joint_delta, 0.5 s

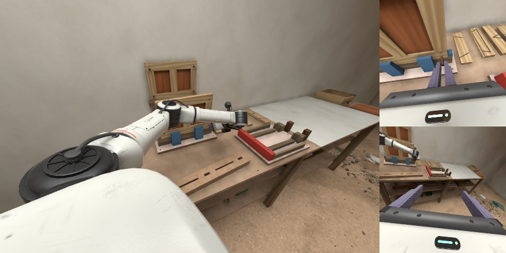R joints 13 60 50 120 -67 93 -22, 375 -335 420, 65 66 -38, 75 -64 18, 128. L joints 79 47 -90 70 -143 93 106, 588 546 107, 14 75 -65, 98 -19 0, 11. Torso joints 401. Base. Head 57 33. Camera 119 75 540, 46 70 -55, 84 -55 0

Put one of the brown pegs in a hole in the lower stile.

L498505501490499485493489 B500500500
